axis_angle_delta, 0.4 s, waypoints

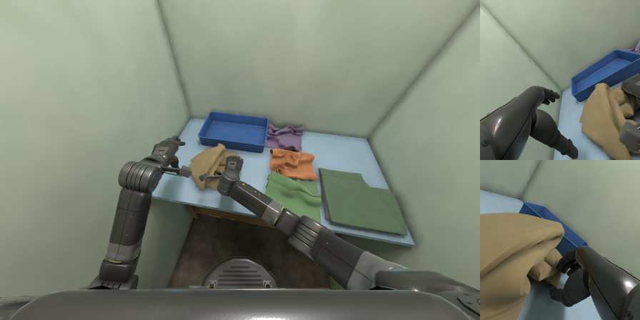R 542 42 31, 37 -4 -93, 92 -9 38, 36, tips 15 21 124, 21 72 125, 4 73 125, -12 72 122, -28 75 109. L 466 230 202, 42 0 -91, -91 0 -42, 96, tips 15 12 123, 21 -106 124, 4 -106 125, -13 -107 122, -28 -104 102. Base. Head 0 50. Camera 69 2 666, 64 0 -77, 0 -100 0

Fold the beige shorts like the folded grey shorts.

right position: 0.1 0.0 -1.2; gripper: 3.6; thumb: 0.0 0.0 0.0; index: 0.0 -0.1 0.0; middle: 0.0 0.0 0.0; ring: 0.0 -0.1 0.0; little: 0.0 0.0 0.0
left position: 0.0 0.0 0.0; rotation: 0.87 0.49 -0.02 0.1
base: 0.0 0.0 0.0
head: 0.1 0.0
